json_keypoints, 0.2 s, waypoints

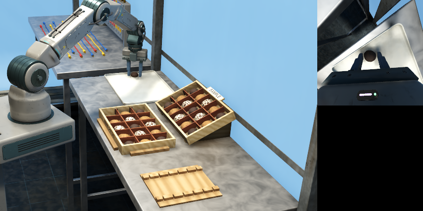R 694 193 879, 1 0 -100, 64 -77 0, 43. Base. Camera -678 -1529 1706, 61 68 -41, 76 -65 4
{"arm": {"points": [693.4, 193.3, 998.5, 674.4, 217.7, 878.4, 714.6, 169.2, 878.7]}, "base": [0.0, 0.0, 0.000]}

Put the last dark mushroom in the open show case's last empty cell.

{"arm": {"points": [693.4, 193.3, 999.1, 675.0, 216.7, 879.0, 714.0, 170.3, 879.2]}}
